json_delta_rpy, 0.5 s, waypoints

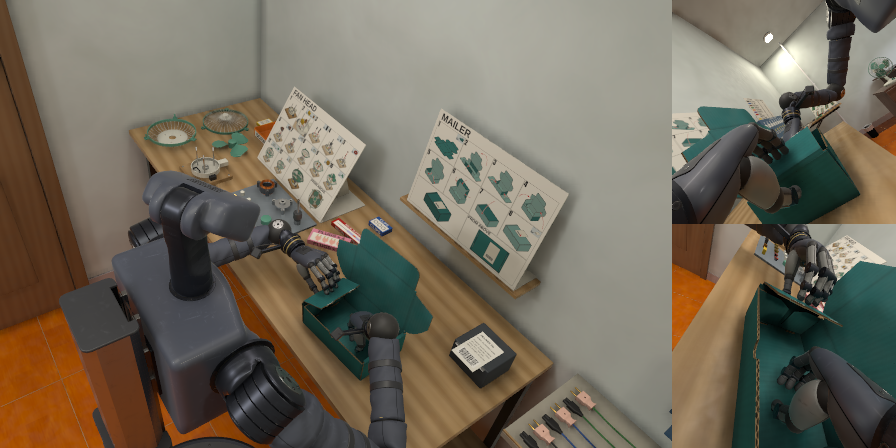R 462 -22 16, 0 0 -100, 40 92 0, 22, tips 15 29 123, 21 65 124, 4 67 124, -13 70 121, -28 73 109. L 451 130 84, 8 -76 -65, -6 65 -76, 47, tips 15 -16 125, 21 -78 125, 4 -78 125, -13 -78 122, -27 -80 109. Base. Camera -190 -646 1211, 49 57 -66, 81 -58 9

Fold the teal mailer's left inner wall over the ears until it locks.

{"right": {"position": {"x": -1.5, "y": -4.4, "z": -20.1}, "rotation": {"roll": -1.1, "pitch": 0.9, "yaw": 0.4}, "grip": 0.29, "thumb": {"thumb_x": 0.0, "thumb_y": -3.6, "thumb_z": 1.2}, "index": {"index_x": 0.0, "index_y": 3.3, "index_z": 1.1}, "middle": {"middle_x": 0.0, "middle_y": 1.5, "middle_z": 1.0}, "ring": {"ring_x": 0.0, "ring_y": -0.8, "ring_z": 0.0}}, "left": {"position": {"x": 4.8, "y": -20.6, "z": -17.0}, "rotation": {"roll": 17.2, "pitch": 2.1, "yaw": 0.6}, "grip": 0.50, "thumb": {"thumb_x": -0.2, "thumb_y": -0.1, "thumb_z": 0.0}, "index": {"index_x": 0.0, "index_y": 0.5, "index_z": 0.5}, "middle": {"middle_x": 0.1, "middle_y": 0.7, "middle_z": 0.2}, "ring": {"ring_x": 0.0, "ring_y": 0.1, "ring_z": 0.0}, "little": {"little_x": 0.1, "little_y": -0.6, "little_z": 0.0}}}
